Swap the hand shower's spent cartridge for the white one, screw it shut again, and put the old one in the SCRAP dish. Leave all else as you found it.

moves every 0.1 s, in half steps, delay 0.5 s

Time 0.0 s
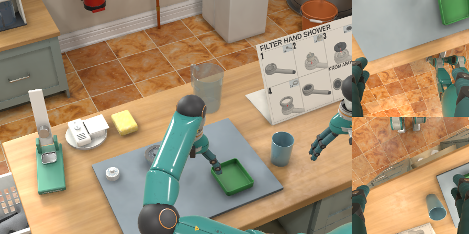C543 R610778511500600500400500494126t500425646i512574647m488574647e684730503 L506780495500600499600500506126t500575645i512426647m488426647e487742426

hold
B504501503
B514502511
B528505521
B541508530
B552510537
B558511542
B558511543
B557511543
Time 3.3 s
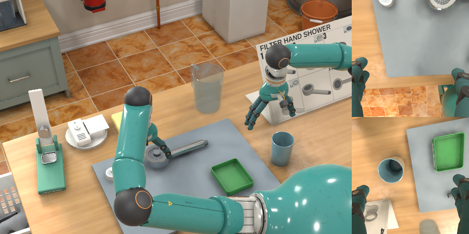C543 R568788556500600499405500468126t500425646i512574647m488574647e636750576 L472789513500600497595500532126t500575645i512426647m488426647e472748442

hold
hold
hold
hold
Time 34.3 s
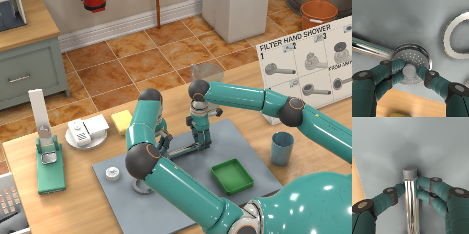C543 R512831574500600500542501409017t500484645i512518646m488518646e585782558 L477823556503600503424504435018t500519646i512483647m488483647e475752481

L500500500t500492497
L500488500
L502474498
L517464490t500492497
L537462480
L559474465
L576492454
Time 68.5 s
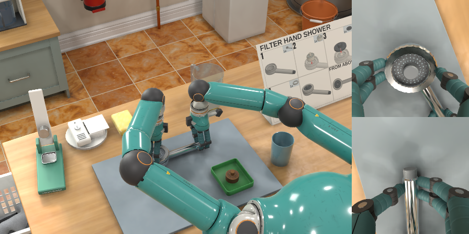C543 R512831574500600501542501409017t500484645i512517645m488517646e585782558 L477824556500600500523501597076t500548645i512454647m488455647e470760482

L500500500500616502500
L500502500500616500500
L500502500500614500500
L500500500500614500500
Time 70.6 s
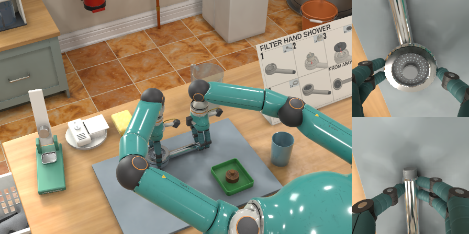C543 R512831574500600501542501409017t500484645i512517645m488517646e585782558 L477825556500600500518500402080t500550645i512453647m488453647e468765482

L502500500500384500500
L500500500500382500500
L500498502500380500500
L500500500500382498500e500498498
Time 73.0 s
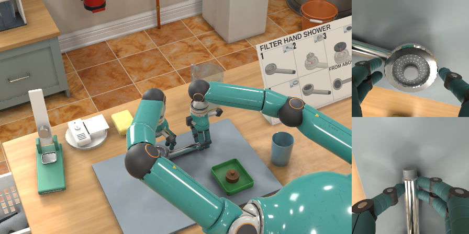C543 R512831574500600500542501409017t500484645i512517645m488517646e585782558 L478825556499600500428500431089t500554645i512448647m488447647e474754483

Lt500493500i500505500m500505500
L500500500500504500500t500494500
Lt500502500i500505500m500505500
L502500502500504500500i500505500m500505500
L500500502500512500500i500505500m500505500
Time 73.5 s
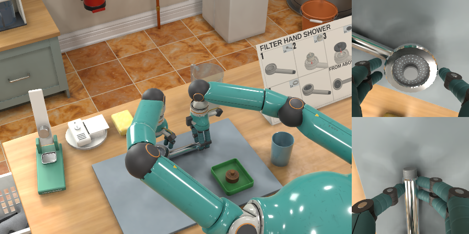C543 R512831574500600500542501409017t500484645i512517645m488517646e585782558 L478825556500600500431500428089t500554645i512448647m488447647e474754483

L500500500500550500500i500505500m500505500e492512499
L500500498500588500500t500494500i500503500m500503500
L498500498500606502500t500484500i500509500m500508500
L498500500500610502500t500476499i500516499m500515499
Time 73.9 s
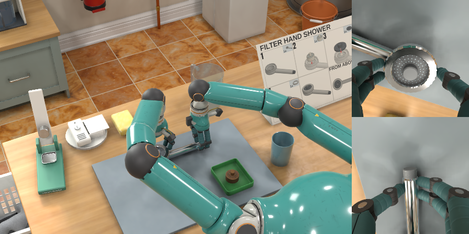C543 R512831574500600500542500409017t500483645i512517645m488517646e585782558 L478825556500600500429500429080t500550645i512452647m488452647e474754483

L500502500500610502500t500476498i500519498m500518498e490514501
L500502500500610502500t500476497i500522497m500520497
L500500500500610502500t500476497m500520498
L500500500500610502500
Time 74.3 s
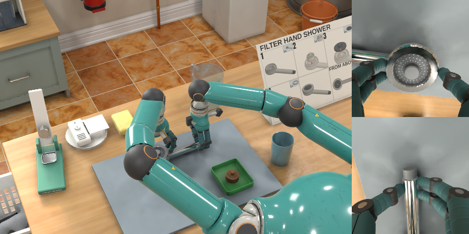C543 R512831574500600500542501409017t500484645i512517645m488517646e585782558 L478825556500600500409500459079t500552645i512455647m488455647e473756482

L498500500500610502500e492512499
L498500500500612502500
L500500500500612500500
L500500500500610500500
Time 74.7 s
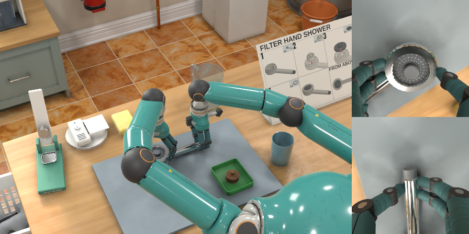C543 R512831574500600501542501409017t500484645i512517645m488517646e585782558 L478825556500600500408500539076t500548646i512455647m488456646e471758482

L500500500502610502500
L500500502502612502500e494512499
L500500502500610500500
L500500500500608500500
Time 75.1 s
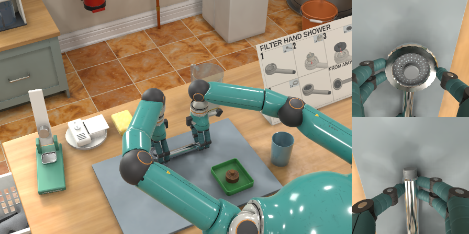C543 R512831574500600501542501409017t500484645i512517645m488517646e585782558 L478825556500600500467500594076t500548646i512455647m488456646e470760482

L502500500502610500500
L502500500500610500500
L502500500500612500500e494510501
L502502500500610500500
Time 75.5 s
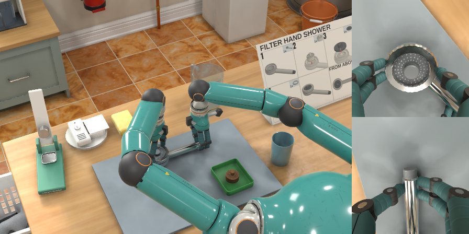C543 R512831574500600501542501409017t500484645i512517645m488517646e585782558 L478825556500600500548500588076t500548646i512455647m488456646e469762482

L502502500502610500500
L502500500502610502500
L502500500500610502500
L502500500500610502500e498508504
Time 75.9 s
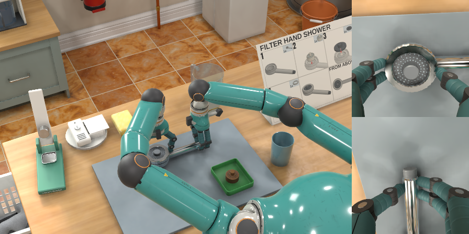C543 R512831574500600501542501409017t500484645i512517645m488517646e585782558 L477825556500600500597500524076t500548646i512455647m488456646e469763482

L502500500500612500500
L500500500500602500500
L500500500500564500500
hold
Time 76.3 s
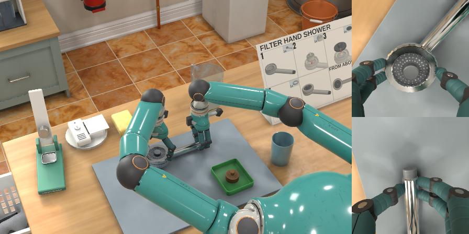C543 R513831574500600501542501409017t500484645i512517645m488518646e585782558 L478825556500600500583500445076t500548646i512455647m488456647e468764482

hold
hold
Lt500488499i500511499m500510499
Lt500501500i500500501m500500501
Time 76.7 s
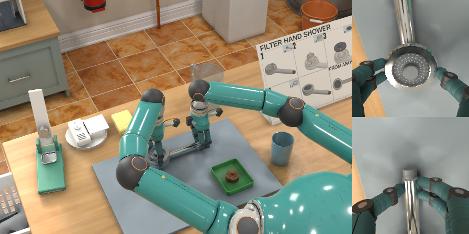C543 R512831574500600501543501409017t500484645i512517645m488518646e585782558 L478825556500600500517500401076t500548646i512455647m488456647e468765482

L502500500502496500500t500501500i500498500m500498500
L502500500502488500500t500502500i500497500m500497500
L500500500500450500500t500503500i500496499m500497499
L500500500500408500500t500505500i500494500m500493500e500500500
L500500500500388498500t500503500m500494500
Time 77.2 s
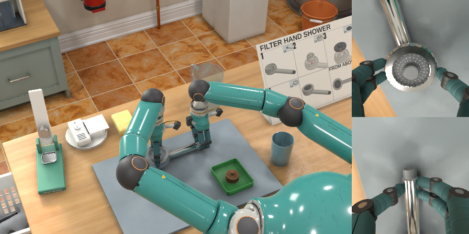C543 R512831574500600501543501410017t500484645i512517645m488518646e585782558 L478825556500600500508500400076t500549645i512455647m488456647e468765482

L500502500500386498500t500501500i500497500m500496500
L500500500500386500500t500499500
L500500500500386500500
L500500500500386498500e500500500
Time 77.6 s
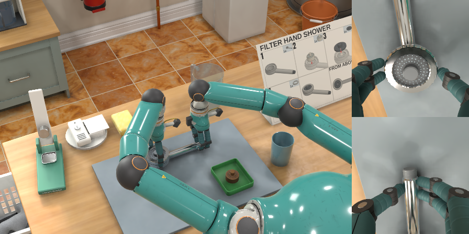C543 R512831574500600500543501410017t500484645i512517645m488518646e585782558 L478825556500600500534500406083t500552645i512452647m488452646e468765482

L500500500500386498500
L500500500500384498500
L502500500500384500500
L500500500500386500500
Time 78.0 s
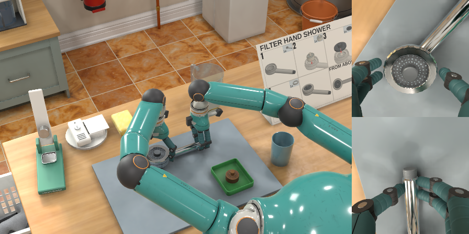C543 R512831574500600500543500410017t500484645i512517645m488518646e585782558 L478825556500600500593500464089t500554645i512448647m488448647e468764482

L500500500500386498500e502496500
L500500500500386498500
L498500500500386500500
L500500500500386500500e504494500
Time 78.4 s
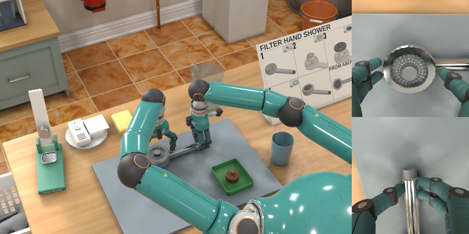C543 R512831574500600500543500410017t500484645i512517645m488517646e585782558 L478825556500600500588500548089t500554645i512448647m488448647e469763482

L500500500500386498500
L500500500500386498500
L500498502500386500500
L500500500500386498500e504494502
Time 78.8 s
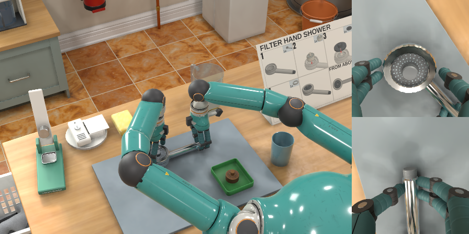C543 R512831574500600500543500409017t500484645i512517645m488518646e585782558 L478825556500600500520500598089t500554645i512448647m488448647e469761482

L500500500500384498500
L500502500500386498500
L502500500500388500500e506492503
L500500500498386500500
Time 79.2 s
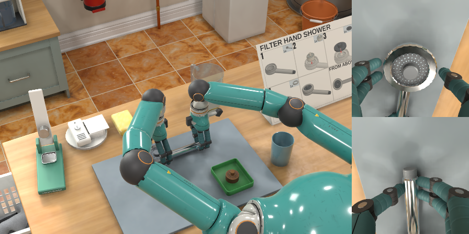C543 R512831574500600500543500410017t500484645i512517645m488518646e585782558 L478825556500600500439500580089t500554645i512448647m488448647e471759482

L498500500500386498500
L500500500500386498500
L502500500500396498500
L500500500500434500500e504494500
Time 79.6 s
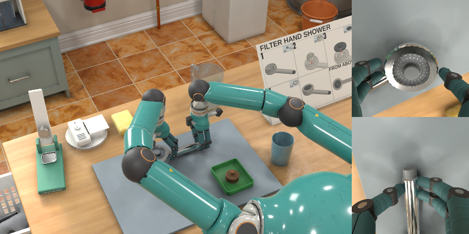C543 R512831574500600500543500409017t500484645i512517645m488517646e585782558 L478825556500600500400500505089t500554645i512448647m488448647e472757482

L498500500500476500500
hold
hold
L500500500500502500500t500495500i500504500m500504500
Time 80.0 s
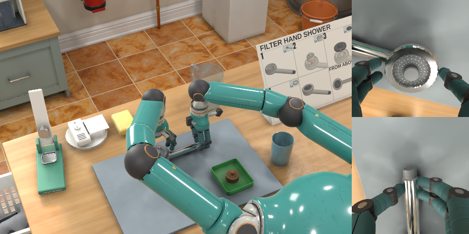C543 R512831574500600500543500409017t500484645i512517645m488518646e585782558 L478825556500600500431500428089t500554645i512448647m488448647e474755483

L500500500500504500500i500505500m500505500
Lt500495500i500505500m500505500
L500500500500504500500t500502500i500505500m500505500
L500500502500504500500t500502500i500505500m500505500
L500500502500512500500i500505500m500505500
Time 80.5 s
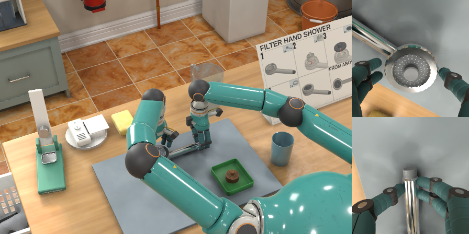C543 R512831574500600500543500409017t500484645i512517645m488518646e585782558 L478825556500600500446500416089t500554645i512448647m488448647e474754483

L500500500500552500500i500505500m500505500
L500500500500594502500t500494500i500503500m500503500
L500502498500614502500t500485500i500509500m500509500
L500502498500616502500t500476499i500516499m500515499e486518496
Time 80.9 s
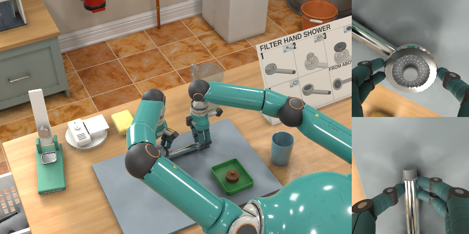C543 R512831574500600500543500409017t500484645i512517645m488517646e585782558 L478825556500600500444500417081t500551645i512453647m488453646e474754483

L498500500500618500500t500475498i500519498m500518498
L498500500500616500500t500475497i500521497m500520497
L500502500500616502500
L500502500500616502500i500522497
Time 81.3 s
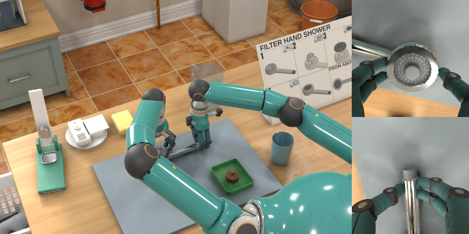C543 R512831574500600500543501410017t500484645i512517645m488518646e585782558 L478825557500600500417500444080t500552645i512455647m488456647e474755483

L500500500500618502500e492514499
L498500500500618502500
L498500500502616502500
L500500502502616500500
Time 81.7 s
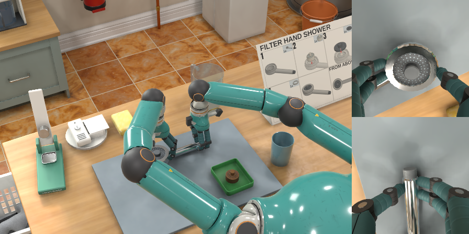C543 R512831574500600500543501410017t500484645i512517645m488518646e585782558 L478825556501600500404500528076t500549646i512455646m488457647e472758482

L500500502500618500500
L500500502500618502500e494512501
L502500500502618502500
L502502500502616500500
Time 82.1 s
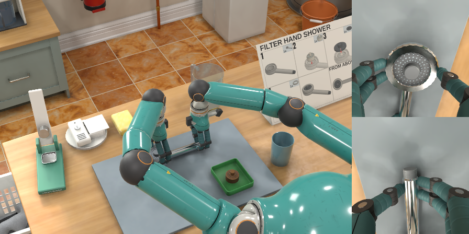C543 R512831574500600501542501409017t500484645i512517645m488517646e585782558 L478825556500600499461501592076t500549646i512456646m488457646e470760482

L502500500500616500500
L502500500500612500500
L504500500500584500500
L504500500500554500500
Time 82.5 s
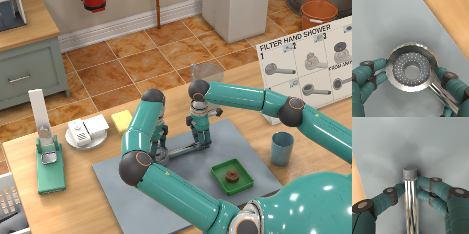C543 R512831574500600501542501409017t500484645i512517645m488517645e585782558 L478825556500600499546501589075t500549646i512456646m488457646e469762483

L504500500500542500500e496508500
L504500500500538500500
L502500500500536500500
L504500500500536500500
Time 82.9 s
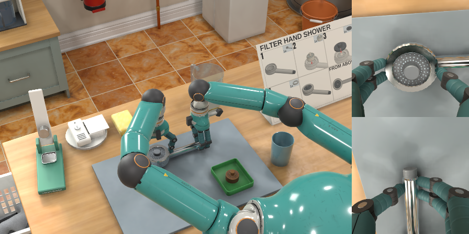C543 R513831574500600501542501409017t500484645i512517645m488517646e585782558 L478825556499600500595501532075t500549645i512456646m488457646e469763482

L504500500500536500500
L504500500500536500500
L504500502500538500500
L504500502500538500500
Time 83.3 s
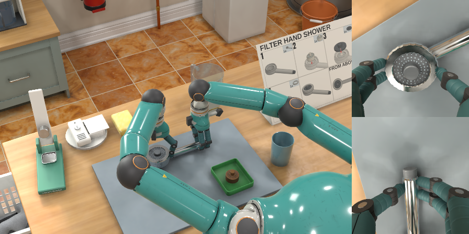C543 R513831574500600501542501409017t500484645i512517645m488517646e585782558 L478825556500600500599500487075t500549645i512455646m488457646e468764482

L504500500500538500500
L504500500502536500500
L504500500500538500500
L504500500500536500500
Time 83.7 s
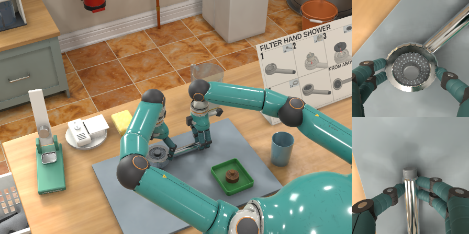C543 R513831574500600501542501409017t500484645i512517645m488518646e585782558 L478825556500600500592500461075t500549645i512455646m488457646e468764482

L504500500500528500500
L504500500500520500500
L504500500500516500500
R500500500 L500500500500496500500
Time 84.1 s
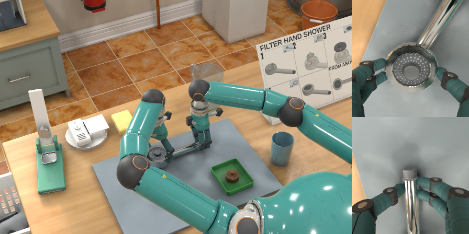C543 R513831574500600501542501409017t500484645i512517645m488518646e585782558 L477825556500600500580500440075t500549645i512455646m488457646e468765482

hold
hold
hold
hold
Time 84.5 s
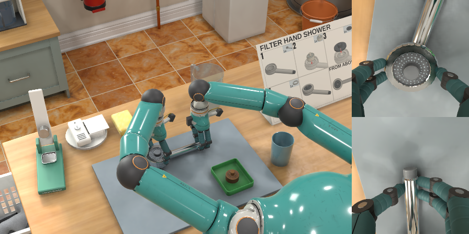C543 R513831574500600501542500409017t500484645i512518646m488518646e585782558 L477825556500600500564500423076t500549645i512455646m488457646e468765482

R500500500500498500500t500520491i500483493m500482493 Lt500484499i500515499m500513499
Rt500505499i500496499m500496499 Lt500496500i500503500m500503500
R500500500500502500500t500499500i500501500m500501500 Lt500501500i500499500m500499500
Rt500498500i500502500m500502500 L502498500500504500500t500502500i500498500m500498500
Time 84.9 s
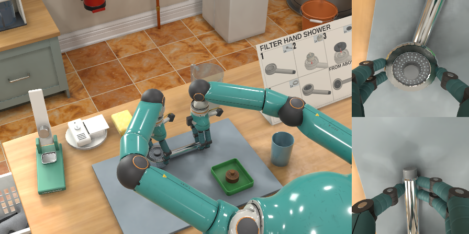C543 R513831574500600501542501409017t500484645i512517645m488517646e586782558 L477825556500600500565500424075t500549645i512455646m488457646e468764482

R500500500t500497500i500503500m500503500 L500498500500502500500t500503500i500497500m500497500
R500498500t500493500i500505500m500505500 L500496500t500505500i500495500m500493500
R500484500t500483499i500514500m500515500 L500482500t500512500i500487500m500483500
R500468498t500481499i500517500m500517500 L498466498t500512500i500486500m500484500
R500448498t500486500i500513500m500513500 L492448485
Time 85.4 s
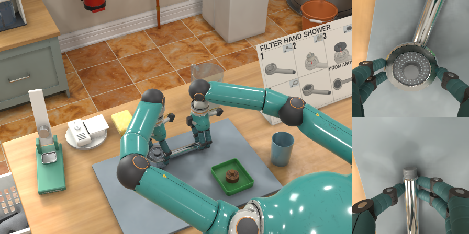C543 R513831574500600501542501409019t500482646i512519646m488519646e586782558 L477825556500600500565500424078t500550645i512454646m488456646e468764482

R504436498 L486436468
R521430488 L474438445t500501500
R545432477 L464444427
R564442469e570462558 L461456423
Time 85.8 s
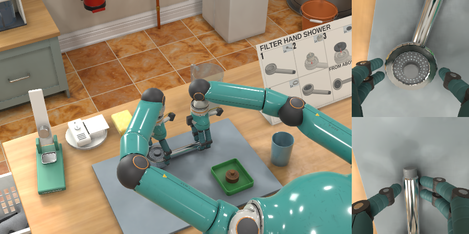C543 R513830574500600501542501409033t500475646i512525646m488525646e585781558 L477824556500600500565500424091t500556646i512448647m488448647e468764482

R572454466e572468555 L464468427500498500500
R572464466e569470544 L471484440
R566474467e563468531 L479498459
R551488476e548478522 L488502480
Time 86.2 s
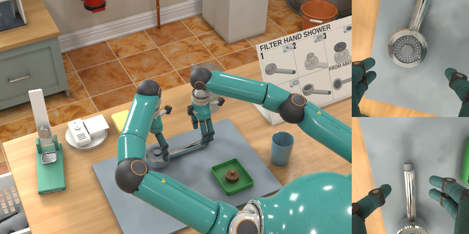C543 R514817573500600501542501409059t500461646i512537646m488537646e586774556 L474811550500600500565500424110t500564646i512438647m488437646e467763476

R536502484498500498500e530494516 L497502494
R519506490e515496508
Re504500502
hold
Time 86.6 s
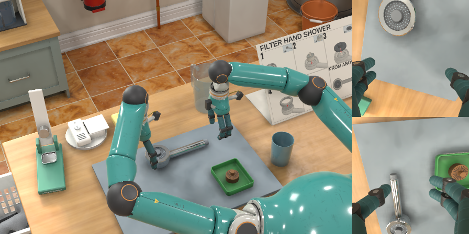C543 R529806566499600501542502409059t500461646i512537646m488537646e602767568 L467804534500600501565501424110t500564645i512438646m488437646e463769463

hold
hold
hold
hold
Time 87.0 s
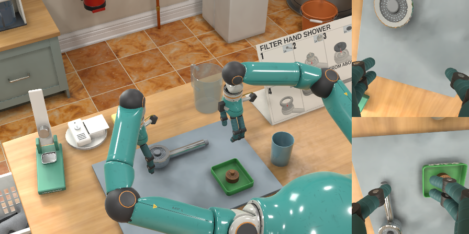C543 R538805562500600501542501409059t500461646i512537646m488537646e610764572 L465804532500600500565500424110t500564645i512438646m488437646e462771461

hold
hold
hold
hold
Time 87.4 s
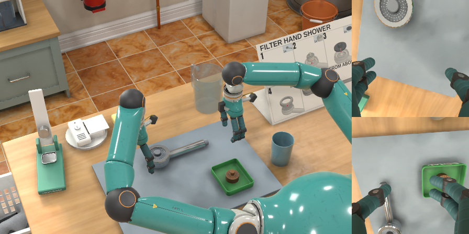C543 R538805562500600501542501409059t500461646i512537646m488537646e610764572 L465804532500600500565500424110t500564645i512438646m488437646e462770461

hold
hold
hold
hold
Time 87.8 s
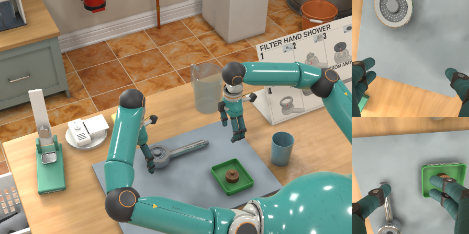C543 R538805562500600501542501409059t500461646i512537646m488537646e609764572 L465804532500600500565500424110t500564645i512438646m488437646e462770461

hold
hold
hold
hold
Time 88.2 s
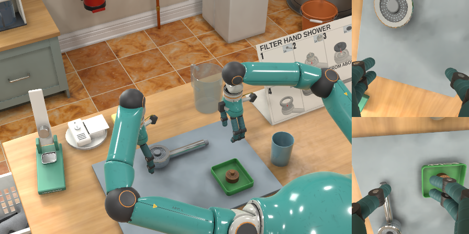C543 R538805562500600501542501409059t500461646i512537646m488537646e609764572 L465804532500600500565500424110t500564645i512438646m488437646e462770461

done
